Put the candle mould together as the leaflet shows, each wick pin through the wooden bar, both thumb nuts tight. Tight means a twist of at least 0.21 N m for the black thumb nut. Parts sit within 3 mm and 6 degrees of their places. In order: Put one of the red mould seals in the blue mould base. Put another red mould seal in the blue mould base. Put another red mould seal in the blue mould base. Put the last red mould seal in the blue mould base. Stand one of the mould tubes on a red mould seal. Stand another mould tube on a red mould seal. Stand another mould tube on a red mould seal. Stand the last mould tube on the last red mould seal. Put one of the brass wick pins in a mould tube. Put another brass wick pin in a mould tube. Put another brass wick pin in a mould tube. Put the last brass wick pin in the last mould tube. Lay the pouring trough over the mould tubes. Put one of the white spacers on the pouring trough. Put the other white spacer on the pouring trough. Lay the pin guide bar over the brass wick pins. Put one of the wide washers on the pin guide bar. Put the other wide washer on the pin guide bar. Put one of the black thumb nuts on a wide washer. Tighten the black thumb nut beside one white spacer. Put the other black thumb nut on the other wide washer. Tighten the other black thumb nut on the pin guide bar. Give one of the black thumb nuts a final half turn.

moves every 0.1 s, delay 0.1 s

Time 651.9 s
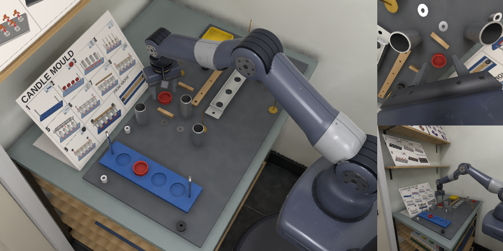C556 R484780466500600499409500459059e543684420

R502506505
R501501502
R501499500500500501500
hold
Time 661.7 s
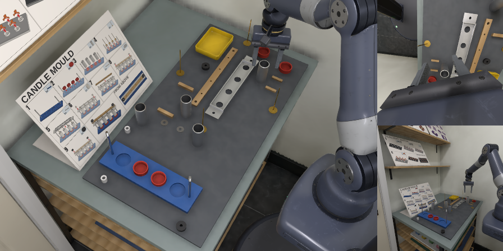C556 R567754475497599484401499515060e590647418

R530525533497516500500
R530527532498517501500
R529527532498517501500
R529526533498517501500
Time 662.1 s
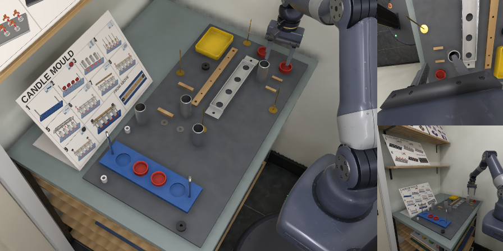C556 R579765490491598480408499539060e596657433

R529527532498517501500
R526528528499515501500
R521529523499512501500
R512524513500507501500
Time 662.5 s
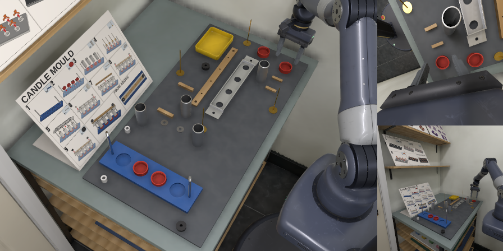C556 R591777504485597480420500560060e603671445

R505519505
R500509500
R500503499500500500500
hold
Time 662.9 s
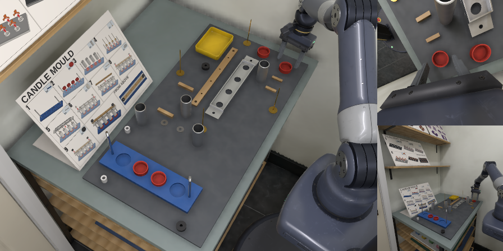C556 R593784506483597480422499563060e605678449

hold
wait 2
R499499498
hold
R499499498
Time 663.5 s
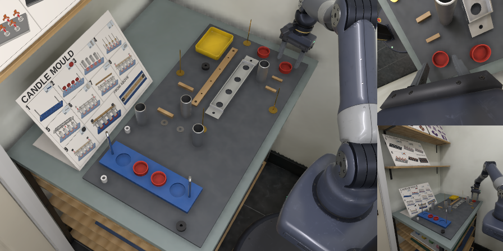C556 R593784506483597480422499563060e605678449

hold
R500499499
hold
R499503498
R498510497
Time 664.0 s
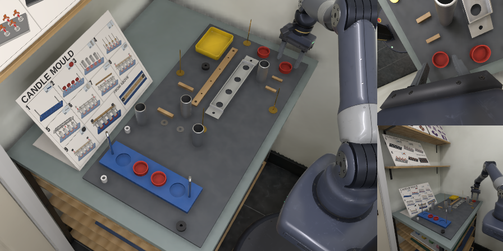C556 R593784506483597480422499563060e605678449

R498514496
R499514497
R499510498
hold
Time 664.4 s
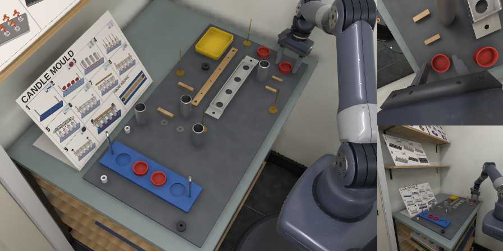C556 R592789505483596480422500563060e605681451

hold
R500499499500500500470
hold
hold
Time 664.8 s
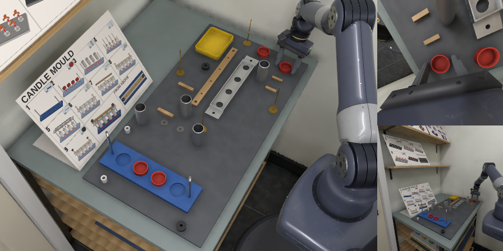C556 R592790505483596480422500563052e604681451

hold
hold
hold
hold
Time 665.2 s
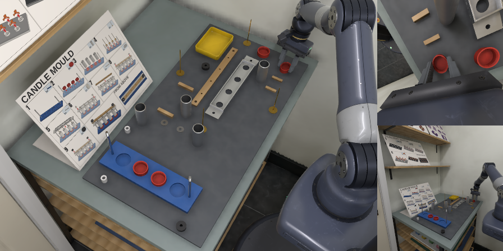C556 R592790505483596480422500563035e604681451

R500499499500500500492
hold
hold
hold
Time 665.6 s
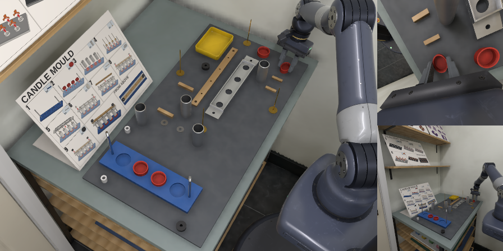C556 R592790505483596480422500563032e604681451

R500499500501500500496
hold
hold
R501495499
R501489499
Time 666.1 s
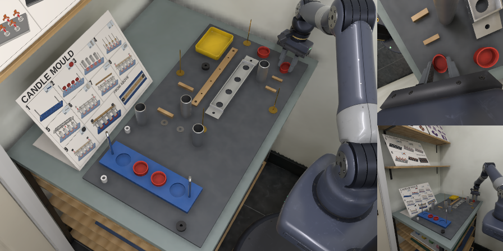C556 R592790505483597480422499563033e604681451

R500479499
R499471497
R494466490499497500500
R488465480499493500500
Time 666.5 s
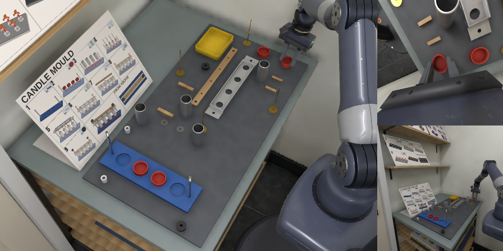C556 R591780504483597481422499563033e605676448

R481467470500490500500
R477470463500488500500
R475472460500487500500
R475472460499486500500
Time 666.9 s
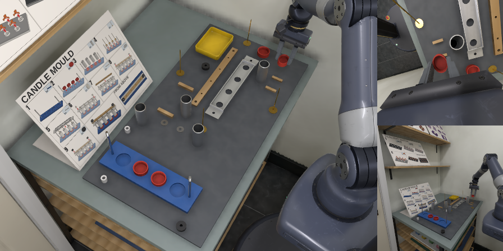C556 R583767491487597478413499550033e600663438

R475472460499486500500
R475474461499487500500
R474477460500488500500
R472480458500488500500
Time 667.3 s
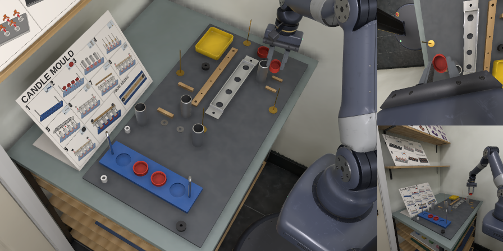C556 R572756474492597476405500531033e595651425

R471485457499487500500
R470490458499488500500
R468496458499489500500
R467501458500490501500
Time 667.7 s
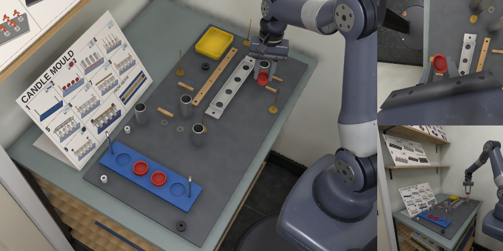C556 R559750456497597475401500514033e590643412

R468507460500491501500
R467511460500492501500
R467514461499493500500
R467515460499493500500
